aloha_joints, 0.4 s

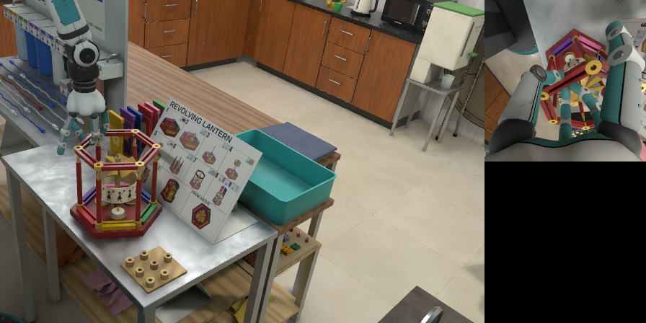R joints 18 26 134 -4 18 50, 417 -121 1033, 3 -3 -100, 43 -90 4, 17, tips 0 -17 146, 90 -29 145, 8 14 145, -8 14 145, -89 -29 145. Torso joints 883. Base. Camera -258 -1159 1715, 70 51 -50, 65 -75 14
[0.312, 0.454, 2.334, -0.076, 0.316, 0.881, 0.10, 0.000, -0.017, 0.146, 0.090, -0.029, 0.145, 0.008, 0.014, 0.145, -0.008, 0.014, 0.145, -0.089, -0.029, 0.145, 0.883, 0.000, 0.000, 0.000]

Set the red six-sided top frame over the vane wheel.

[0.309, 0.466, 2.323, -0.084, 0.328, 0.891, 0.01, 0.000, 0.007, 0.129, 0.090, -0.029, 0.145, 0.008, -0.008, 0.134, -0.008, -0.007, 0.134, -0.090, -0.029, 0.145, 0.883, 0.000, 0.000, 0.000]
